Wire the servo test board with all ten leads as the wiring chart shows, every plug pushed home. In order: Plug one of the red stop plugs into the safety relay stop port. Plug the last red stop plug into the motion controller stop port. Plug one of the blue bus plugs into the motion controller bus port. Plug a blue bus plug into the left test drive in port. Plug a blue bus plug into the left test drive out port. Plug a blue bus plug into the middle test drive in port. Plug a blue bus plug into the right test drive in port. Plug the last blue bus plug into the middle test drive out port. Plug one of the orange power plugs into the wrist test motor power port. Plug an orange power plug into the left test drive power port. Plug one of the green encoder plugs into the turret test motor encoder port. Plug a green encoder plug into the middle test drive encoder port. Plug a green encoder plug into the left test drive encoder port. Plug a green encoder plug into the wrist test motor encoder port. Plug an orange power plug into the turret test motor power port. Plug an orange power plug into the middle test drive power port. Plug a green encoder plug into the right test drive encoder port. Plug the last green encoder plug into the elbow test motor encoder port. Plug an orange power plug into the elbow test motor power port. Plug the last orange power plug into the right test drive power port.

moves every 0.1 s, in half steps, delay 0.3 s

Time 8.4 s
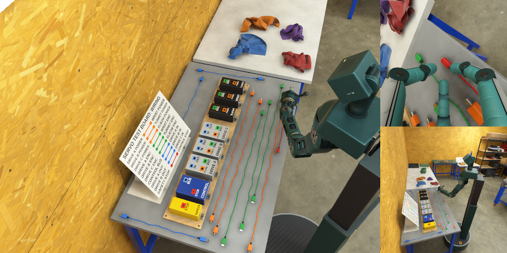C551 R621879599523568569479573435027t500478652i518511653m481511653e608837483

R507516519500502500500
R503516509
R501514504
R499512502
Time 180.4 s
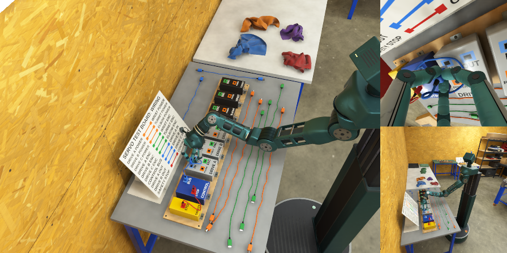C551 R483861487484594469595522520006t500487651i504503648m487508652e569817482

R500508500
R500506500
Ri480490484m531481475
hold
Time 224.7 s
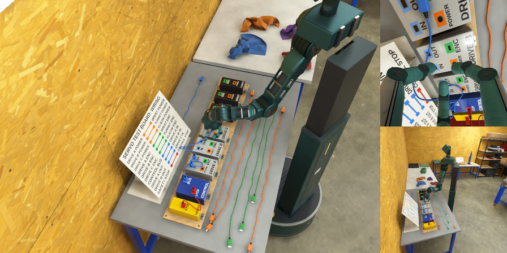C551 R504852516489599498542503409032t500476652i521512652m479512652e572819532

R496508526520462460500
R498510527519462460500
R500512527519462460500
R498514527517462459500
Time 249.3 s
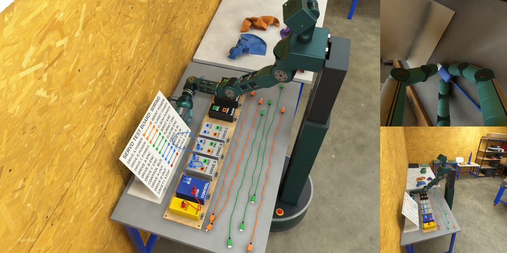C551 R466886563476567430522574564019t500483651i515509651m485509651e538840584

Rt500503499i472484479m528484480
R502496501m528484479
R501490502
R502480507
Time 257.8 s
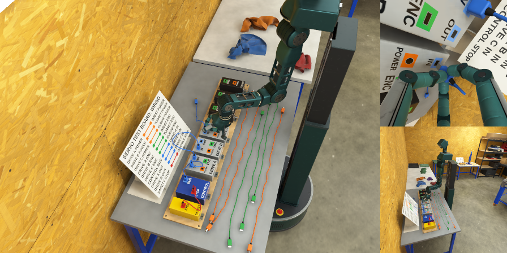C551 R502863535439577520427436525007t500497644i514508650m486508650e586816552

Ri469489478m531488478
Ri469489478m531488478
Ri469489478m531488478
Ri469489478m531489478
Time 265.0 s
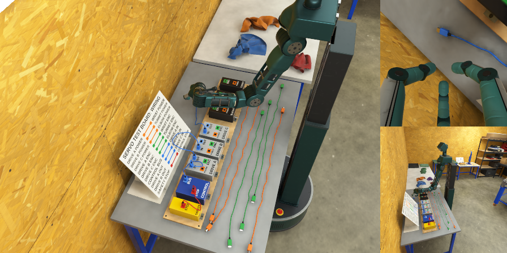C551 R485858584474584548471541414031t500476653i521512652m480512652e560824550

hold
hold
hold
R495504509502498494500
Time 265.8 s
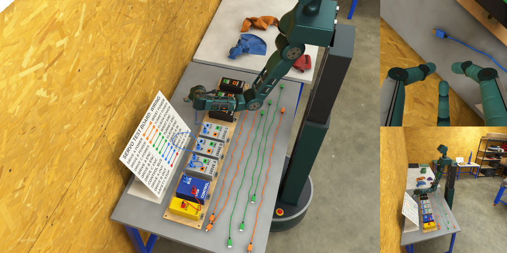C551 R484862586476584549472542414031t500476653i521512652m480512652e558826550

R507550540519488464500
R518554529517488472500
R526550516514490481500
R523538507509492490500
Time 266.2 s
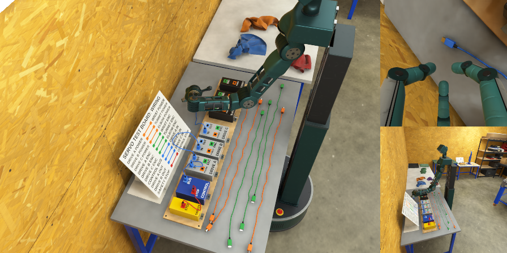C551 R483867593490582557486555418031t500476653i521512652m480512652e552823551

R516522503506496495500
R508510500
hold
hold
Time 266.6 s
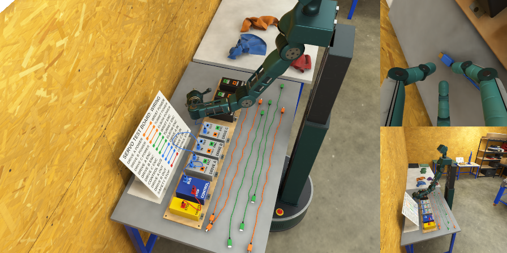C551 R487877598498576565502565424031t500476653i521512652m480512652e551823551

hold
R501504504
R499510510502500501500
R498518520506500502500
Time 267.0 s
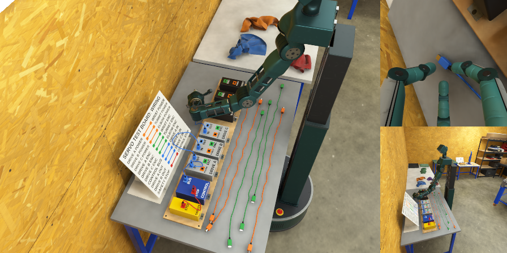C551 R488878598498575566502566425031t500476653i521512652m480512652e551823551

R499522525508500500500
R499524525
R499522518
R500516513
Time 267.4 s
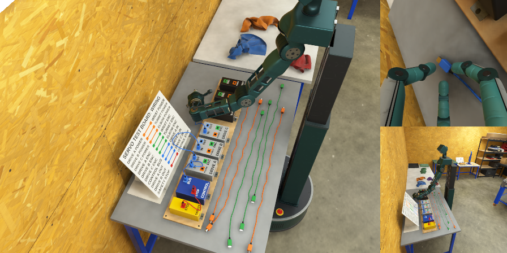C551 R488881601498574568502568426031t500476653i521512652m480512652e550822552

R502510507t500503500i498499500m501499500
R499506504t500505500i496498500m503498500
R499506502t500505500
R500506500i497498500m503498500
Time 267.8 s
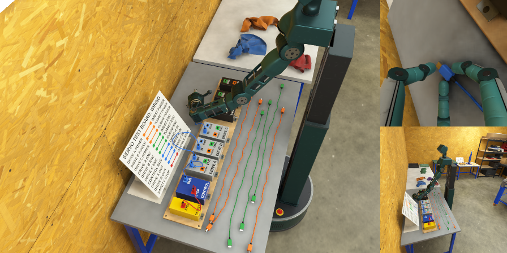C551 R488885604498573569502569428031t500476653i521512652m480512652e545819553

R501506498t500506497i493496497m507496497
Rt500513494i484491492m515491492
R500504500t500516492i480489488m519489489
Rt500510495i483490490m517490490
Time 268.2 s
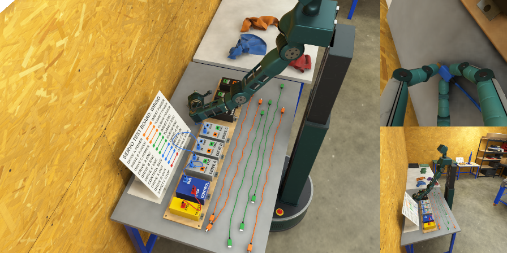C551 R488886605498572569502569428021t500482652i516509652m483510652e544818553

Rt500505497i481489488m519489488
Rt500509494i471484478m528484479
R500498500
R501490498
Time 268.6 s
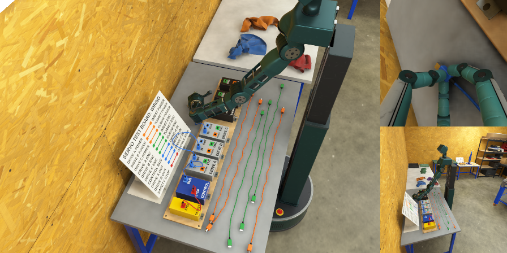C551 R488886605498573569502569428009t500496645i514508651m485509651e543818553

R500480494t500506496m528484479
R501468490502500501500t500505497m529484479
R502460488t500504498i471484478
R502458488i471484478m529484479
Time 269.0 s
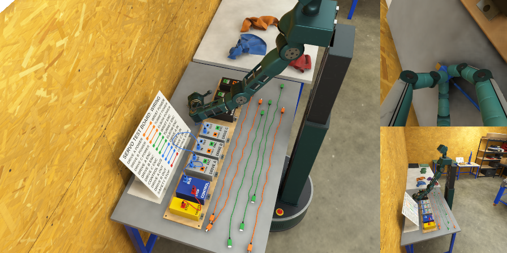C551 R488885604498573569502569427006t500499643i514508651m486508650e544819553

R501462490i471484478m529484479
R500474492i471484477m529484478
R499486496i471485477m529485478
Ri470485477m529485478
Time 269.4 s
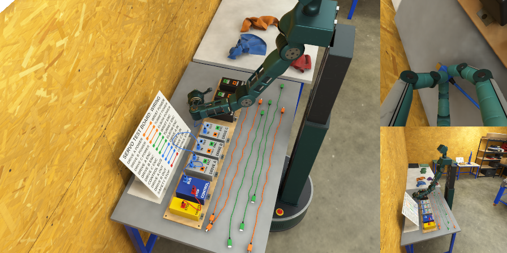C551 R488876602498572569502569428006t500499644i514508651m486508650e550823552

R500498500t500503498i470485477m530485478
Ri470485477m530485478
Rt500503499i470485477m530485478
R500496500i470485477m530485478
R500482500i470485477m530485478e502484501
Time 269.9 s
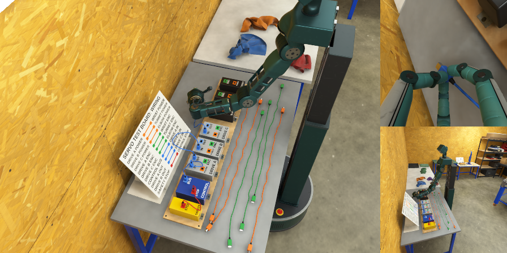C551 R488874601498572569502569428006t500499644i514508651m486508650e552823552

R500466500i470485477m530485478e502466501
R500452500i470486477m530486478e502458501
R500448500i469486477m531486478e504460501
R502454501i469486477m531486478e504462501
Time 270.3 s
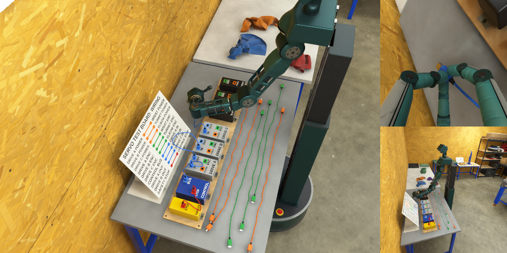C551 R488871601498572569502569428006t500499644i514508651m486508650e552823552

R502460501t500502499i469486477m531486477e502460501
R500464500i469486477m531486477e500458500
R500472500i469486476m531486477e496456501
Ri469486476m531486477
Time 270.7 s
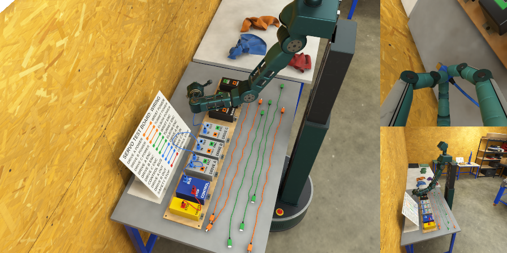C551 R488861601498572569502569428006t500499644i514508651m486508650e553814552

Ri469487476m531486477
Ri469487476m531487477
Rt500501500i468487476m531487477
Ri468487476m532487477
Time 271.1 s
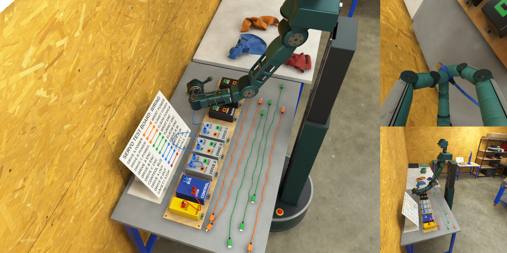C551 R488856601498572569502569428006t500499644i514508651m486508650e552806552

R499498498498500501500i468487476m532487477
R498496493494502506500i468487476m532487476
R498490485486508512500i468487476m532487476
R499484475475514520500i468487476m532487476
R498476466467518526500t500501500i468487475m532487476
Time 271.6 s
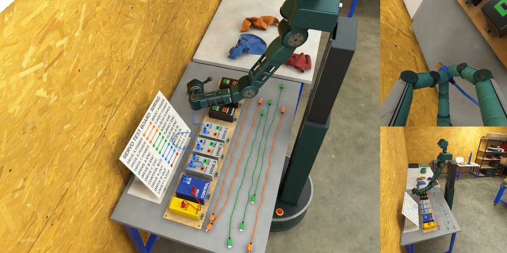C551 R488856601498573569502569428006t500499644i514508651m486508650e552806552

R498472460462520530500i468487475m532487476
R497470455457520533500i468487475m532487476
R498470453455520532500i468487475m532487475
R498468453452520533500t500500501i467487475m533487475
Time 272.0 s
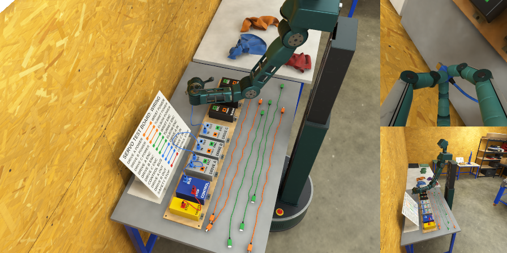C551 R487853595493582557487555418006t500499644i514508651m486508650e555808552

R498470453452518533500i467487475m533487476
R498472451452516533500i467487475m532487476
R497472449454516534500i468487475m532487476
R499476448453518536500i467487475m532487476
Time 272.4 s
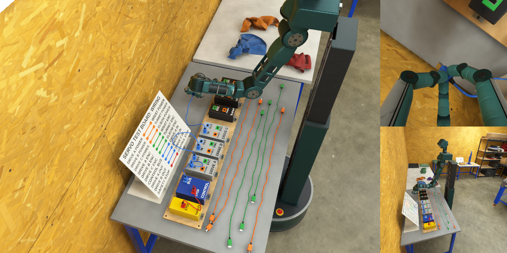C551 R486847585477593529464520409006t500499644i514508651m486508650e558809553

R499482443455520537500i467487475m533487476
R501490442458524533500i467487475m533487476
R502496438462530528500i467487475m532487476
R503504436463534524500i467488475m532487476
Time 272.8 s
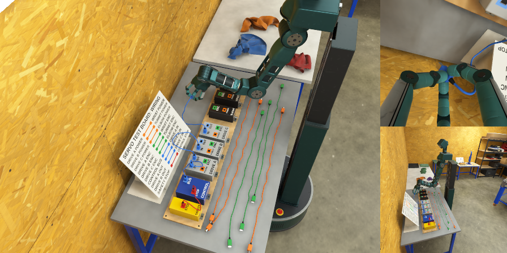C551 R485841573455589501453478414006t500498645i514508651m486508650e564811555

R503510436467536519500i467488475m533487476
R503514436469540513500t500499501i467488475m533487476
R500514437472542510500i467488475m533488476
R502514440473542506500i467488475m532488476
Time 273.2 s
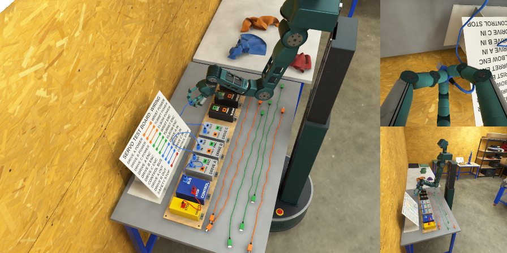C551 R485840558434574489444442440006t500498645i514508651m486508650e575815554

R502512440476542503500i467488475m532488476
R502512440477542501500i467488475m532488476
R500512439479544500500i468488475m532488476
R499514441480544496500i468488476m532488477
